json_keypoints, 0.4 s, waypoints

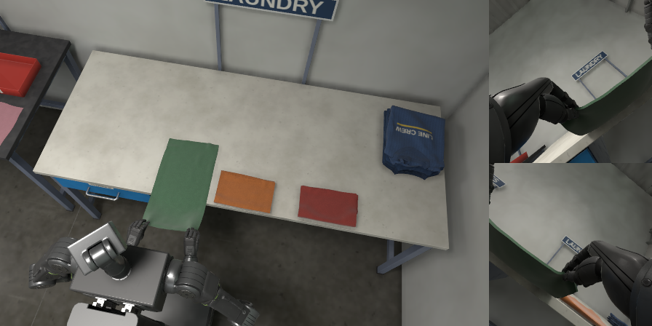R 319 -104 870, 87 15 -47, 46 8 88, 0, tips 12 36 105, 18 43 106, 2 42 106, -11 38 102, -23 40 91. L 317 92 870, 87 -15 -47, -46 8 -88, 0, tips 13 -34 105, 19 -42 106, 2 -41 106, -11 -39 102, -23 -40 92. Base. Camera -109 -393 2467, 45 6 -89, 18 -98 2
{"right": {"points": [214.9, -122.4, 926.0, 314.7, -104.8, 861.0, 323.9, -103.3, 878.7], "thumb": [12.2, 35.7, 105.0], "index": [18.1, 42.7, 105.6], "middle": [1.8, 42.2, 105.7], "ring": [-10.5, 37.9, 102.3], "little": [-23.3, 39.9, 91.2]}, "left": {"points": [212.5, 109.8, 925.9, 312.6, 92.6, 861.1, 321.8, 91.0, 878.8], "thumb": [12.9, -34.4, 105.1], "index": [18.7, -42.2, 105.5], "middle": [2.1, -40.7, 106.2], "ring": [-10.6, -38.5, 102.1], "little": [-23.3, -40.1, 91.9]}, "base": [0.0, 0.0, 0.000]}

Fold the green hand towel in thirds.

{"right": {"points": [230.4, -121.2, 941.5, 326.9, -104.5, 871.5, 337.0, -102.7, 888.7], "thumb": [16.9, 67.4, 87.8], "index": [15.7, 25.2, 96.8], "middle": [4.1, 32.8, 100.3], "ring": [-10.5, 38.6, 102.2], "little": [-23.2, 40.6, 91.7]}, "left": {"points": [228.3, 110.1, 941.7, 324.7, 93.5, 871.5, 334.8, 91.7, 888.6], "thumb": [16.6, -66.0, 88.7], "index": [15.7, -24.7, 96.7], "middle": [4.6, -29.9, 100.0], "ring": [-10.6, -39.4, 102.0], "little": [-23.3, -40.9, 91.9]}, "base": [-0.1, 0.0, 0.000]}
